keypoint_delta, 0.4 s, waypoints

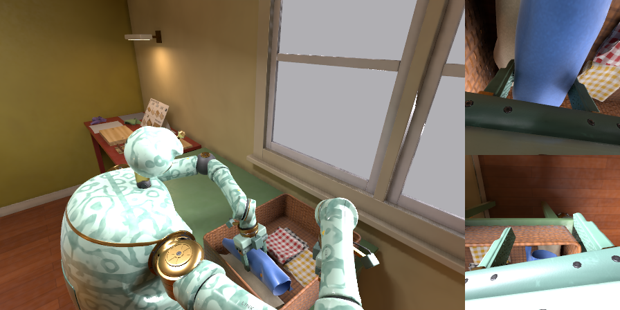R 248 581 431, 5 99 -16, -61 -10 -78, 89. L 80 713 636, 21 97 -13, 79 -9 60, 72. Base. Camera 819, 0 43 90, 100 0 0

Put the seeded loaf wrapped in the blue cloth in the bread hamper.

R500500500 L515518514498500496506499502 B500500500
